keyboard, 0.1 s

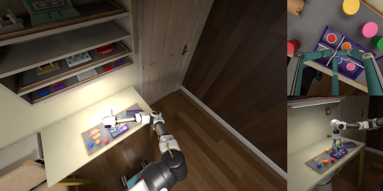R -272 1057 406, 0 100 0, 83 0 56, 14, tips 0 -15 199, 10 7 199, -11 7 199. Camera 1112, 0 80 60, 100 0 0

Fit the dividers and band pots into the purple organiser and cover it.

> a7 r4 s1 q3 z4 index 1 1 0
